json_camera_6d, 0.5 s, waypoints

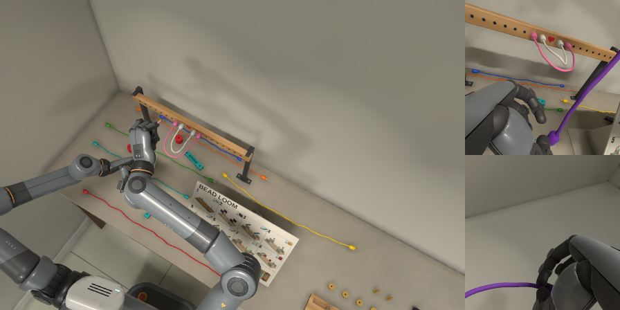R -239 -84 1048, 31 -53 79, -31 -84 -45, 0, tips 17 34 108, 24 51 109, 6 45 63, -14 43 56. L -342 86 1326, 65 65 39, -37 72 -59, 6, tips 17 -30 107, 25 -63 109, 6 -44 75, -13 -40 67. Base. Camera 1465, 7 -45 -89
{"right": {"position": [-0.239, -0.084, 1.048], "rotation": [-0.898, 0.102, 0.428, -0.308, -0.840, -0.447], "gripper": 0.000, "thumb": [0.017, 0.034, 0.108], "index": [0.024, 0.051, 0.109], "middle": [0.006, 0.045, 0.063], "ring": [-0.014, 0.043, 0.056]}, "left": {"position": [-0.342, 0.086, 1.326], "rotation": [0.667, -0.238, -0.706, -0.367, 0.720, -0.590], "gripper": 0.006, "thumb": [0.017, -0.030, 0.107], "index": [0.025, -0.063, 0.109], "middle": [0.006, -0.044, 0.075], "ring": [-0.013, -0.040, 0.067]}, "base": [0.000, 0.000, 0.000]}

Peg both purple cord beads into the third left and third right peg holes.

{"right": {"position": [-0.238, -0.084, 1.048], "rotation": [-0.898, 0.102, 0.428, -0.308, -0.840, -0.447], "gripper": 0.000, "thumb": [0.018, 0.042, 0.105], "index": [0.024, 0.044, 0.105], "middle": [0.006, 0.045, 0.063], "ring": [-0.013, 0.043, 0.056]}, "left": {"position": [-0.338, 0.086, 1.327], "rotation": [0.666, -0.240, -0.706, -0.365, 0.721, -0.589], "gripper": 0.007, "thumb": [0.017, -0.030, 0.107], "index": [0.025, -0.062, 0.109], "middle": [0.006, -0.043, 0.075], "ring": [-0.013, -0.040, 0.066]}, "base": [0.000, 0.000, 0.000]}
